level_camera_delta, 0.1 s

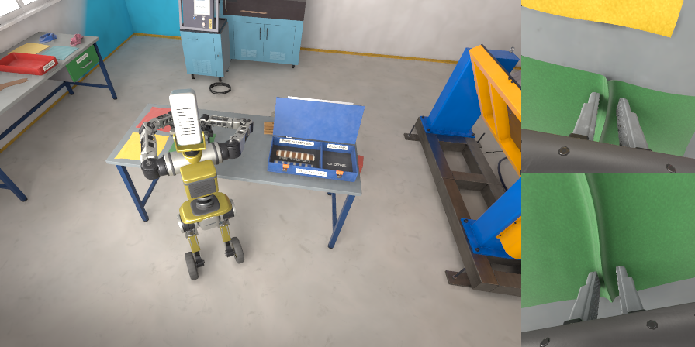R -344 1373 1564, 0 100 0, 14 0 99, 23. L -560 1373 1596, 0 100 0, 14 0 99, 24. Base. Camera 1386, 2 73 68, 100 -2 0

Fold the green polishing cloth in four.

R500502500499500500498 L500504500500500500498
